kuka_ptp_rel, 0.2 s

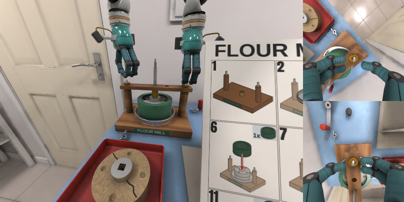R joints 118 61 -113 95 -66 68 69, 495 -220 982, -1 -2 -100, -92 39 0, 31, tips 0 -25 129, 12 23 131, -12 23 130. L joints 110 17 -90 41 -70 86 67, 576 -25 997, 0 -1 -100, 93 37 -1, 31, tips 0 25 129, 12 -23 131, -12 -23 130. Torso joints 477. Base. Head -14 24. Camera 197 -23 1065, 88 -23 -41, -25 -97 0

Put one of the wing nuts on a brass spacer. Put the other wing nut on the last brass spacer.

R: PTP_REL {A1 0.06, A2 0.04, A3 0.03, A4 0.02, A5 0.02, A6 0.07, A7 0.01}
R: GRIP(31.6)
L: PTP_REL {A1 0.47, A2 0.07, A3 0.17, A4 -0.27, A5 0.19, A6 0.55, A7 -0.16}
L: GRIP(31.4)
